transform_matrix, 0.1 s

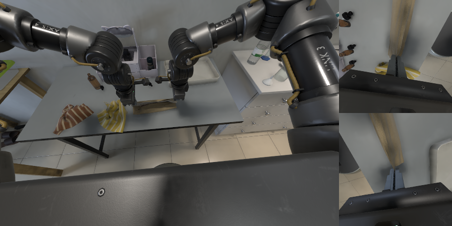R 498 -76 98, 19 0 -98, 98 1 19, 2. L 485 141 102, 19 0 -98, -98 -1 -19, 3. Base. Head -5 58. Camera 119 -6 559, 53 -5 -85, -9 -100 0
right matrix: -0.007 0.982 0.188 0.498 1.000 0.007 0.002 -0.076 0.000 0.188 -0.982 0.098; gripper: 0.002
left matrix: 0.012 -0.982 0.189 0.485 -1.000 -0.012 0.002 0.141 0.000 -0.189 -0.982 0.102; gripper: 0.003
base: 0.000 0.000 0.000
head: -0.089 1.011

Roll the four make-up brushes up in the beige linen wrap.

right matrix: -0.007 0.971 0.239 0.480 1.000 0.006 0.006 -0.074 0.004 0.239 -0.971 0.084; gripper: 0.000
left matrix: 0.012 -0.971 0.240 0.465 -1.000 -0.011 0.006 0.142 -0.003 -0.240 -0.971 0.089; gripper: 0.002
head: -0.090 1.010
